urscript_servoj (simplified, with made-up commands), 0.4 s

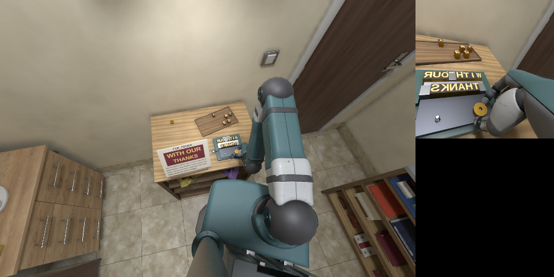R joints -13 74 131 -68 34, 406 111 35, 9 36 -93, 97 -23 0, 13, tips 10 29 123, 15 68 125, 7 45 63. Torso joints 879. Base. Head 14 63. Camera 1 188 950, 44 11 -89, 24 -97 0
servoj([-0.2244, 1.2945, 2.2883, -1.1799, 0.5855])
rq_move(222)
set_thumb([0.010, 0.029, 0.123])
set_index([0.015, 0.068, 0.125])
set_middle([0.007, 0.045, 0.063])
set_torso([0.879])
set_base([0.000, 0.000, 0.0000])
set_head([0.2450, 1.1045])

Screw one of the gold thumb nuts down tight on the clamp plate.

servoj([-0.2505, 1.2144, 2.2778, -1.0105, 0.2199])
rq_move(201)
set_thumb([0.015, 0.022, 0.124])
set_index([0.015, 0.071, 0.125])
set_middle([0.006, 0.044, 0.073])
set_base([0.000, 0.000, -0.0002])
set_head([0.2432, 1.1030])
